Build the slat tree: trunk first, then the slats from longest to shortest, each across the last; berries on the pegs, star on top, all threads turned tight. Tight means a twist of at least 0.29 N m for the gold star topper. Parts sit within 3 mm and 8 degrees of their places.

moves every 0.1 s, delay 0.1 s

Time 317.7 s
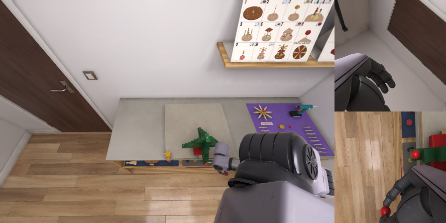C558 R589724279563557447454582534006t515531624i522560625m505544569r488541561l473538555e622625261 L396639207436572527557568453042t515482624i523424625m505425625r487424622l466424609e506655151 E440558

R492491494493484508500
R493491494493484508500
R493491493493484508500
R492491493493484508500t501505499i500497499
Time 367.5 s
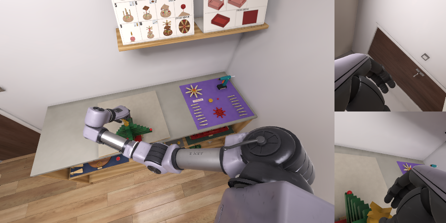C558 R431668346499600500542500591025t515527624i522568624m505567625r489540561l473539556e488628281 L389637210437572527557568453042t515482624i523424625m505425625r487424622l466424609e499653153 E440558

R501500500501442500500
R500499501501442500500
R500500500500443500500r500500501
R500500500500443501500
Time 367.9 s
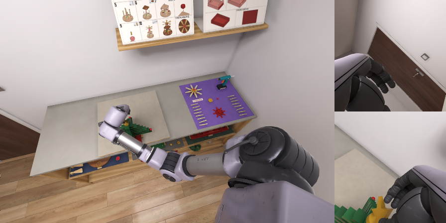C558 R431668346501600500461500592026t515527624i522567625m505567625r489540565l473538559e501641276 L389637210437572527557567453042t515482624i523424625m505425625r487424622l466424609e498653153 E440558

R500500501500443501500
R500500500500442500500
R500500500499443500500
R500500500499443501500
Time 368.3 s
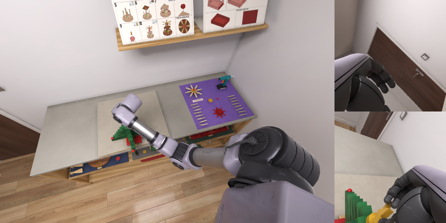C558 R431668346501600501406500533026t515527624i522567625m505567625r489540566l473538559e512644287 L389637210437572527557567453042t515482624i523424625m505425625r487424622l466424609e498653153 E440558

R500499501499443500500
R500500501499442500500
R500499501498443500500
R501499500498454500500
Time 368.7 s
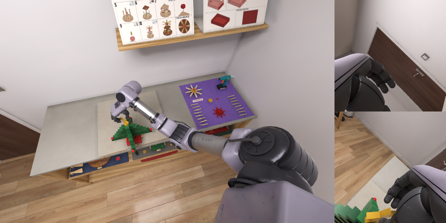C558 R431668346500600502412501452026t515527624i522567625m505567625r489540566l473538559e511637306 L389637210437572527557568453042t515482624i523424625m505425625r487424622l466424609e498653153 E440558

R500500500499467500500t500502500i500498500m500499500
R500509499499481500500
R500515499t501511498i500495499m500496499r500500499l500500499
R501513500t500501500i500499500m500499500r500500501l500500501
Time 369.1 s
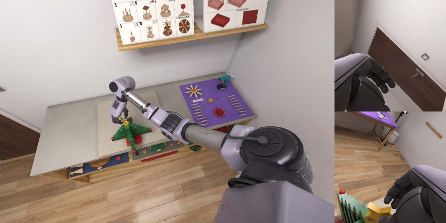C558 R431670346499600500439500421022t515529624i522566625m505566625r489540566l473538559e501626312 L389637210436572527557568453042t515482624i523424625m505425625r487424622l466424609e499653153 E440558

Rt500499500l500500501
Rt501510497i500495499m500496499r500501499l500500499
R500500500t502521493i499489497m500491497r500500497l500500497
Rt500497501i500500501m500501501r500500501l500499500
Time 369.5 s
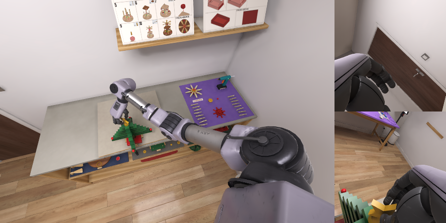C558 R431673346499600500439500421011t516536623i522561625m505562624r489540565l473538559e501625312 L389637210437572527557568453042t515482624i523424625m505425625r487424622l466424609e499653153 E440558

Rt499494502i500503501m500503502r500500501
Rt501511496i500495498m500495498r500501500l500500501
Rt504531486i499485494m500485493r500500497l500500498
Rt505538479i498481492m500482491r500500497
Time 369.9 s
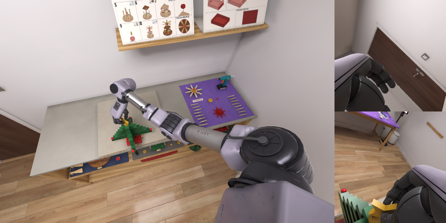C558 R431673346500600500439500421007t515537623i521558624m505559623r489541565l473537559e501625312 L389637210437572527557568453042t515482624i523424625m505425625r487424622l466424609e498653153 E440558

R500500499500504500500t505534481r500500497l500500497
R500500500500523500500m500484492r500500497
R500500500500544499500r500500497l500500498
R500500499500554500500t507534481r500500497l500500498
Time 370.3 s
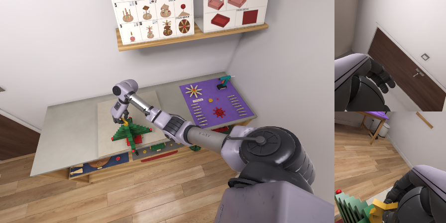C558 R431673346500600500423500436004t514539622i521557624m505559623r489540561l473537556e504629311 L389637210437572527557568453042t515482624i523424625m505425625r487424622l466424609e498653153 E440558

R499500499500557501500r500501497l500501498
R499500499500559501500
R500500499500559500500r500501498l500501498
R499500499501558500500
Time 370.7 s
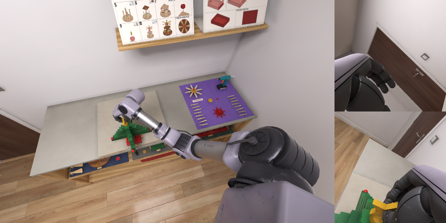C558 R431673346500600499401500513004t514539622i521557624m505559623r488541558l473538553e515642297 L389637210437572527557567453042t515482624i523424625m505425625r487424622l466424609e498653153 E440558

R499500500501557500500
R499500500501558500500r500501499l500501499
R499500500501557499500
R499499499501558499500
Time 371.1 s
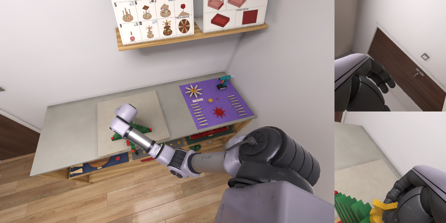C558 R431673346499600499443500582004t514539622i521557624m505559623r488542556l472539552e509645280 L389637210437572527557567453042t515482624i523424625m505425625r487424622l466424609e498653153 E440558

R499499500501559499500
R499499500501559499500
R499499500500556499500
R499499500500546499500
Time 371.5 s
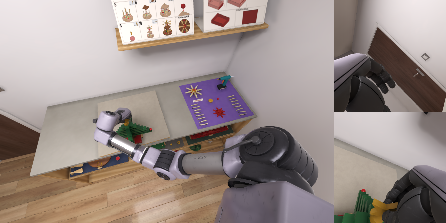C558 R431673346499600500523500597004t514539622i521557624m505559623r488543556l472539551e496636277 L389637210436572527557568453042t515482624i523424625m505425625r487424622l466424609e499653153 E440558

R500499500500535499500t506526488i499487495m500487494l500501500
R500499500500519499500t502509496i500495498m500495498
R500499500t499500500i500500499m500501500l500499500
R500499500500501500500t499500500i500501500l500499500
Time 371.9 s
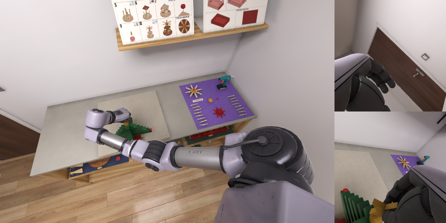C558 R431673346500600500561500580006t514538623i521558624m505560624r488543556l472540551e486626283 L389637210436572527557568453042t515482624i523424625m505425625r487424622l466424609e499653153 E440558

Rt500500499
Rt500500499i500501500m500500499
R500498500t500499500i500502500m500502500
R500491500t501493500i501506500m500506500r500499502l500500502
R500485500500496500500t501491501i501507501m500507501r500499505l500499505
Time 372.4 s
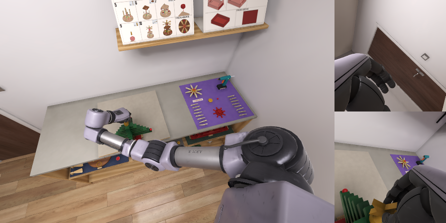C558 R431672346500600500561500580010t514536622i522560624m505562624r488543556l472539551e486626283 L389637210437572527557567453042t515482624i523424625m505425625r487424622l466424609e498653153 E440558

R499488500500477500500t501492501m500504501r500497506
R500496499500456500500i500502501r500498506l500499505
R502501499500445500500t500498501r500499505
R501501500500443500500
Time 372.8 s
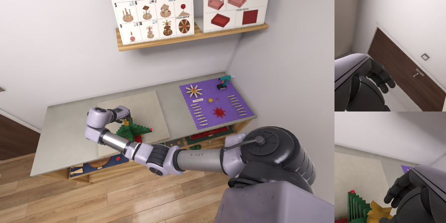C558 R431668346500600500533500595025t515527623i522567625m505568625r489540562l473538557e491632279 L389637210437572527557567453042t515482624i523424625m505425625r487424622l466424609e498653153 E440558

R500500501501443500500l500500501
R500500500501443500500r500500501
R501500500500443501500l500500501
R500499501500442501500
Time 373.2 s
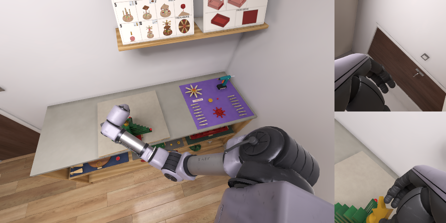C558 R431668346501600500452500588026t514526624i522567625m505568625r489540566l473538559e504642277 L389637210437572527557567453042t515482624i523424625m505425625r487424622l466424609e498653153 E440558

R500499501500443501500
R500500500499443500500
R500500500499443500500
R500500500499443500500
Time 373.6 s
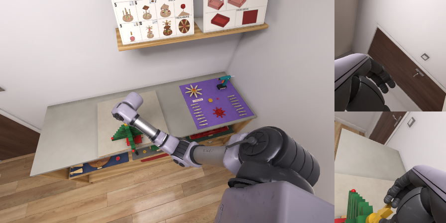C558 R431668346501600501403500523026t514526624i522567625m505568625r489540566l473538560e513644292 L389637210437572527557567453042t515482624i523424625m505425625r487424622l466424609e498653153 E440558

R500500501499442500500
R500499501498444500500
R500498500498454500500
R500500500499467500500t501501500i500498500m500499500
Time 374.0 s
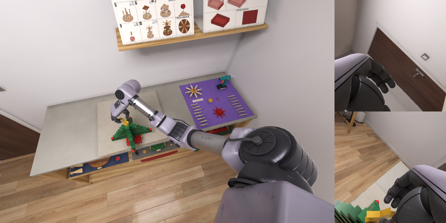C558 R431668346500600501418501443026t514526624i522567625m505568625r489540566l473538560e508633309 L389637210437572527557568453042t515482624i523424625m505425625r487424622l466424609e498653153 E440558

R501509500499481500500t501504500i500496500m500496500
R500516500t500504500
R501513500t500504500m500499500
Rt501513496i499493498m500495498r500501498l500500498
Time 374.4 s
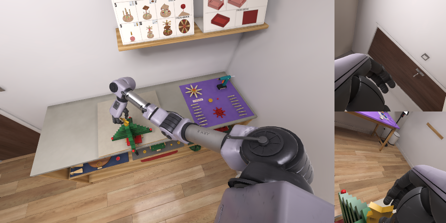C558 R431672346499600500440500420020t515529624i522564625m505565625r489540566l473538560e501625313 L389637210437572527557568453042t515482624i523424625m505425625r487424622l466424609e499653153 E440558

Rt500499500i500499500m500501500r500501500l500499500
R500500500t500506498i500497499m500497499r500500499l500500499
Rt502517494i499492497m500492497r500500498l500501498
Rt504531486i499484494m500485494r500500497l500500497
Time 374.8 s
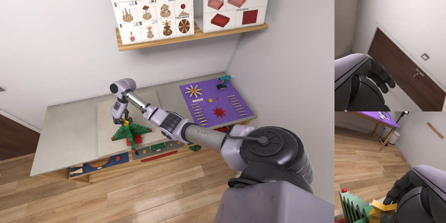C558 R431673346500600500439500420013t515534623i522560625m505563624r489541565l473537559e501625312 L389637210437572527557568453042t515482624i523424625m505425625r487424622l466424609e498653153 E440558

Rt505533482i499484493m500485493r500500497l500500498
Rt505533482i499483493m500485493r500500497l500500498
Rt506533482i499482493m500484493r500500497l500500498
Rm500484492r500500497l500500498
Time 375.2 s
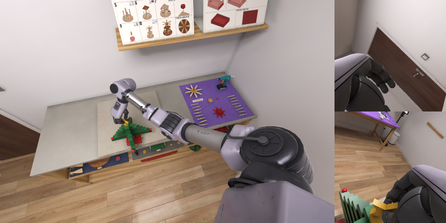C558 R431673346500600500439500420004t514539622i521557624m505559623r489540561l473538556e501625312 L389637210437572527557568453042t515482624i523424625m505425625r487424622l466424609e498653153 E440558

Rr500501497l500501498
Rt506534481i499483492m500485492l500501498
R500500499500504500500
R499500500500523500500r500501498l500501498
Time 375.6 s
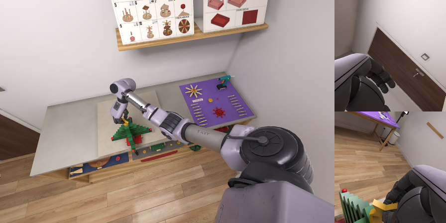C558 R431673346500600500439500420004t514538622i521556624m505558623r488541558l473539553e501625312 L389637210437572527557568453042t515482624i523424625m505425625r487424622l466424609e498653153 E440558

R500501500500544500500
R501501499500555500500
R500500499500558500500
R499500499500557500500
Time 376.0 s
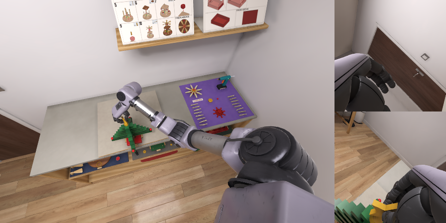C558 R431673346500600500407500462004t514538622i521556624m505558623r488542556l472540551e512637306 L389637210437572527557567453042t515482624i523424625m505425625r487424622l466424609e498653153 E440558

R499500499501557500500
R499500500501559500500
R499500500501558500500
R499500500501558500500
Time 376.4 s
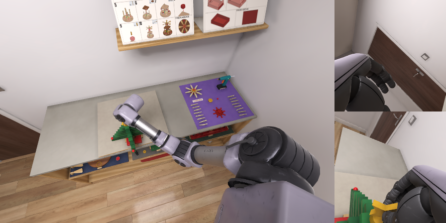C558 R431673346500600499410500543004t514538622i521556624m505558623r488542556l472540551e513645288 L389637210437572527557567453042t515482624i523424625m505425625r487424622l466424609e498653153 E440558

R499500499501558499500
R499500499501558499500
R499500499501558499500
R500500499500557499500
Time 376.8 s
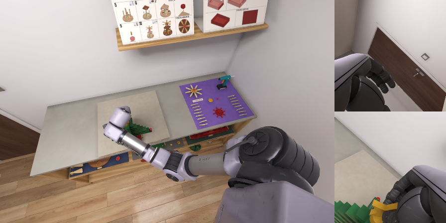C558 R431673346499600499472500596004t514538622i521556624m505558623r488542556l472540551e503642276 L389637210436572527557568453042t515482624i523424625m505425625r487424622l466424609e499653153 E440558

R500500499500556499500
R500500500500547499500t508534481r500501500l500501500
R500499499500534499500t506526488i499487494m500488494
R500499499500519499500t502509497i500495498m500496498r500499500l500499500
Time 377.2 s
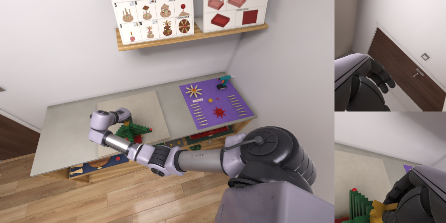C558 R431673346499600500546500589004t514538622i521556624m505558623r488543556l472540551e489630281 L389637210436572527557568453042t515482624i523424625m505425625r487424622l466424609e499653153 E440558

R500499499500507499500t499500500i500499500m500501500r500499500l500499500
R500500500t499500500i500501500
Rt499500500
R500500500t500500499m500500499
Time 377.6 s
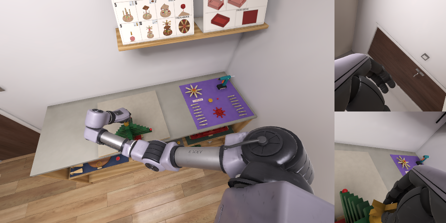C558 R431673346500600501561500579008t514536623i521558625m505560624r488542556l472539551e486626283 L389637210437572527557568453042t515482624i523424625m505425625r487424622l466424609e499653153 E440558

R500498499t500499499i500501499m500501499
R500491499t500493500i501505500m500506500r500500502l500500501
R500485500500496500500t501491501i501509500m500508501r500499505l500499504
R499488500500477500500i501507501r500499506l500499504
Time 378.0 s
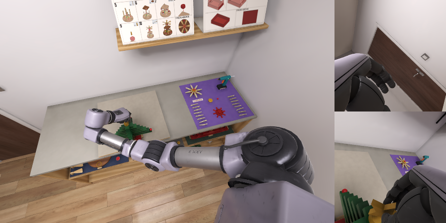C558 R431671346500600500561500580013t514534622i522561624m505563623r488542556l472539551e486626283 L389637210437572527557567453042t515482624i523424625m505425625r487424622l466424609e498653153 E440558

R500496500500456500500t501496501m500502501r500499506l500499505
R502501499500445500500m500499501r500499505l500499504
R501500500500444500500l500499504
R500500501501443500500r500500502
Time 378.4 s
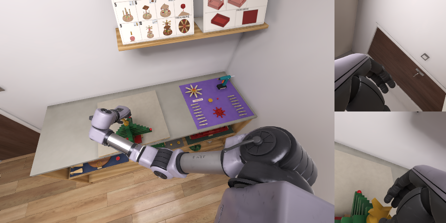C558 R431668346500600499512501599027t515526624i522568625m505568625r489540564l473538557e495636277 L389637210437572527557567453042t515482624i523424625m505425625r487424622l466424609e498653153 E440558

R500500501501443500500r500500501
R501500500500443500500
R500500500500443501500
R500500501500442501500
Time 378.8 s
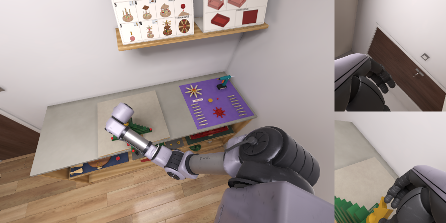C558 R431668346501600500435500576026t515526624i522568625m505567625r489540566l473537560e507644280 L389637210437572527557567453042t515482624i523424625m505425625r487424622l466424609e498653153 E440558

R500500500499442500500
R500499500499443500500
R500499501499442500500
R501500501499442500500
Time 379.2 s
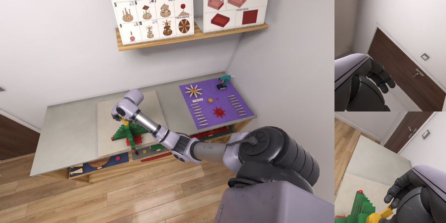C558 R431668345501600501400501502026t515526624i522568625m505567625r489540566l473537560e514642297 L389637210437572527557568453042t515482624i523424625m505425625r487424622l466424609e498653153 E440558

R500499501498444500500
R500499500498453500500
R500500500499466500500i500499500m500498500
R501509499499482500500t500503500i500496500m500496500
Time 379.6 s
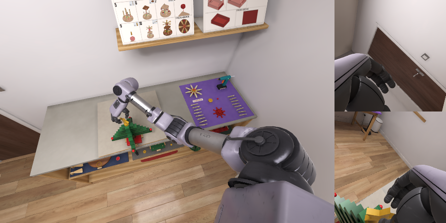C558 R431668346500600501427500431026t515526624i522568625m505567625r489540566l473537560e505629311 L389637210436572527557568453042t515482624i523424625m505425625r487424622l466424609e499653153 E440558

R500516500
R501513500500499499500t500503500
R500504500t500502500m500498500
Rt501511497i500494498m500494497r500500498l500501498
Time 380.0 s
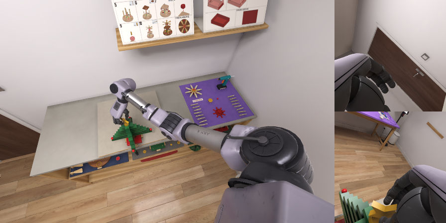C558 R431673346500600500439500420020t515529624i522564625m505564625r489540566l473537560e501625312 L389637210437572527557567453042t515482624i523424625m505425625r487424622l466424609e499653153 E440558

Rt500501500i500498500m500498500r500500501l500501500
Rt500501501i500497501m500497501r500500501l500500501
Rt499495501
Rt500496501i500496500m500496500
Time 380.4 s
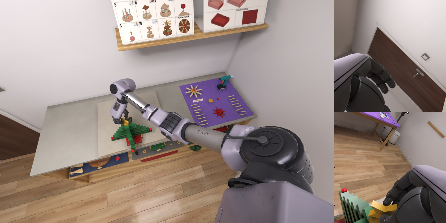C558 R431673346500600500439500420013t515532624i522560625m505559625r489540566l473538560e501625312 L389637210437572527557568453042t515482624i523424625m505425625r487424622l466424609e498653153 E440558

Ri499494500m500495500
Rm500499500
Ri499494500
Rt500508498i500496498m500496498r500500499l500500499
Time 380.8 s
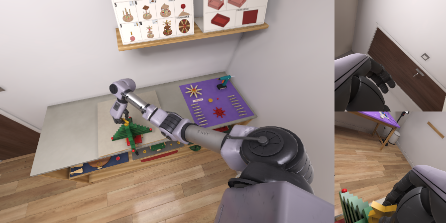C558 R431673346500600500439500420013t515529625i521555626m505557626r489540566l473538560e501625312 L389637210437572527557568453042t515482624i523424625m505425625r487424622l466424609e499653153 E440558

Rt502521493i499491495m500489495r500500497l500500498
Rt504533486i499484492m500483491l500500497
R500500501500504500500t505538480i498480489m500480488r500500497
R500500501500523500500r500500497l500500498
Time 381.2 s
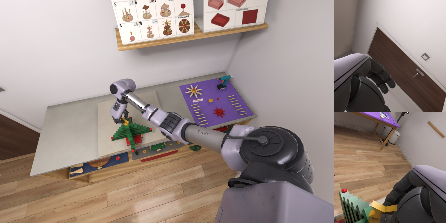C558 R431673346500600500439500421005t515535623i521553625m505555625r489540563l473538557e501625312 L389637210437572527557567453042t515482624i523424625m505425625r487424622l466424609e498653153 E440558

R500500501500544500500i498479489m500480488r500500497l500500498
R501500499500555500500i498479490r500500497l500500498
R500500499500558501500r500501497l500500498
R500500500500557501500
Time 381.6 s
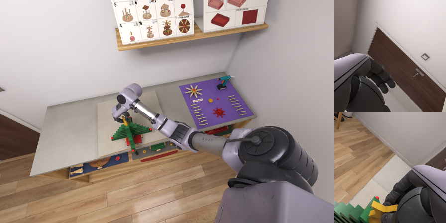C558 R431673346501600500404501473004t514535623i521553625m505555625r489540559l473538555e511637305 L389637210437572527557567453042t515482624i523424625m505425625r487424622l466424609e498653153 E440558

R500500500500557500500r500501498l500501498
R500500499500558500500
R500500499501558500500
R500500499501557499500t507537481m500479488r500501499l500501498
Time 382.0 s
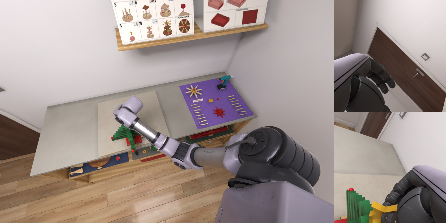C558 R431673346499600499415500552004t514535623i521553625m505555625r488542557l473539553e513645288 L389637210437572527557567453042t515482624i523424625m505425625r487424622l466424609e498653153 E440558

R500500499501558499500
R499500498500557499500
R499500499500557499500
R499500499500557499500
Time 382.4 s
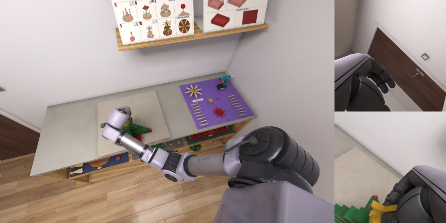C558 R431673346499600499481500598004t515535623i521553625m505554625r488542556l472539551e503642276 L389637210436572527557568453042t515482624i523424625m505425625r487424622l466424609e499653153 E440558

R499500498500557499500
R499500498500546498500
R499500498500535498500t504528488i499484492m500484491l500501500
R500500498500519499500t501510497i500494498m500494498
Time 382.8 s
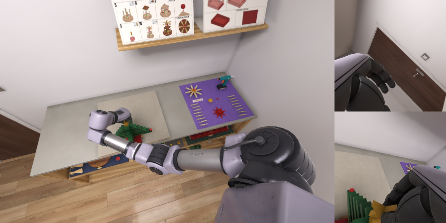C558 R431673346499600501552500585004t515535623i521553625m505555625r488542556l472539551e489630281 L389637210436572527557568453042t515482624i523424625m505425625r487424622l466424609e499653153 E440558

Rt500499500i500501500m500501500l500499500
R500500499l500499500
R499500499499500500500m500500499
Rt500500499i500500499m500500499
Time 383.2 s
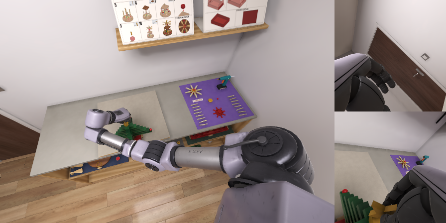C558 R431673346500600501561499580008t515533624i521555626m505557626r488542556l472539551e486626283 L389637210437572527557568453042t515482624i523424625m505425625r487424622l466424609e498653153 E440558

Rt500497499i500502499m500502499
Rt500495500i501507499m500505499r500499503l500499502
R500498500t500496501i501507500m500505500r500499505l500499504
R500491500t500495501i501509500m500507500r500499505l500499505
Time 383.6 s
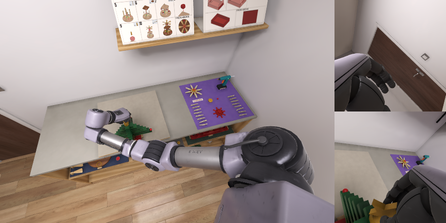C558 R431673346500600500561500579017t515530623i522560625m505562625r488542558l473538552e486626283 L389637210437572527557568453042t515482624i523424625m505425625r487424622l466424609e498653153 E440558

R500485500500496500500r500499505l500499505
R499488500500477500500i500503500m500503500r500499504l500500504
R500496499500456499500t500500501r500499503
R502501499500445499500r500500502
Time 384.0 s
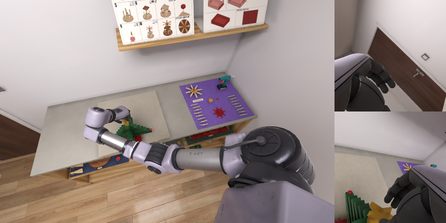C558 R431668346499600500541500591027t514526624i522568625m505567625r489540564l473538558e488628281 L389637210437572527557568453042t515482624i523424625m505425625r487424622l466424609e499653153 E440558

R501501500500443500500l500500501
R500500501501443501500r500500501
R501500500501442501500
R501500500500442500500
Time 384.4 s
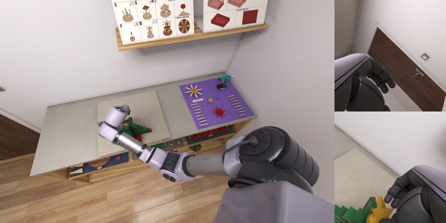C558 R431668346500600500461500592026t514526625i522567625m505567625r489540566l473538559e501641276 L389637210437572527557567453042t515482624i523424625m505425625r487424622l466424609e498653153 E440558

R500500501500443500500
R499499501500442501500
R500500500499442501500
R500500500499443500500
